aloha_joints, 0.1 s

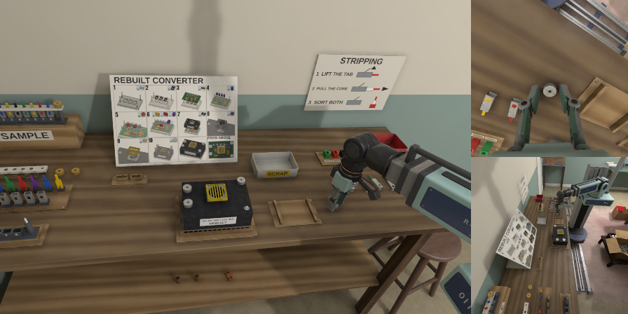R joints 66 83 18 18 0 -83 -6, 253 -449 24, 1 0 -100, 86 51 1, 36. Torso joints 660. Base. Camera 742 155 753, -18 -74 -64, -98 15 9
[1.150, 1.453, 0.018, 0.018, 0.007, -1.453, -0.110, 0.38, 0.660, 0.000, 0.000, 0.000]

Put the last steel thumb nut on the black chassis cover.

[1.151, 1.440, 0.019, 0.019, 0.007, -1.439, -0.110, 0.38, 0.660, 0.000, 0.000, 0.000]
